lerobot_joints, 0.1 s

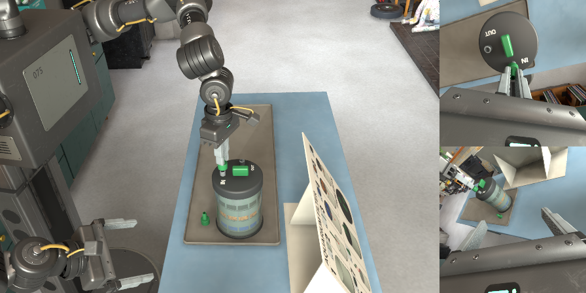R joints -8 66 12 131 -49 1 -83, 447 -322 239, 57 66 -49, 55 -75 -37, 110. L joints 109 -5 -113 78 -70 24 155, 547 -5 240, 0 0 -100, -30 -95 0, 11. Torso joints 781. Camera 779 -793 901, -23 76 -60, 97 24 -6
{"right_j1.pos": -7.8, "right_j2.pos": 65.8, "right_j3.pos": 12.4, "right_j4.pos": 130.6, "right_j5.pos": -49.5, "right_j6.pos": 0.9, "right_j7.pos": -83.2, "right_grip.pos": 100, "left_j1.pos": 109.3, "left_j2.pos": -4.7, "left_j3.pos": -113.0, "left_j4.pos": 77.5, "left_j5.pos": -69.8, "left_j6.pos": 24.1, "left_j7.pos": 155.0, "left_grip.pos": 10, "t1.pos": 781.3}

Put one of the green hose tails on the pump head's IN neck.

{"right_j1.pos": -7.8, "right_j2.pos": 65.7, "right_j3.pos": 12.4, "right_j4.pos": 130.6, "right_j5.pos": -49.5, "right_j6.pos": 0.9, "right_j7.pos": -83.2, "right_grip.pos": 100, "left_j1.pos": 108.7, "left_j2.pos": -5.2, "left_j3.pos": -113.4, "left_j4.pos": 77.1, "left_j5.pos": -69.8, "left_j6.pos": 23.6, "left_j7.pos": 155.1, "left_grip.pos": 0, "t1.pos": 781.2}
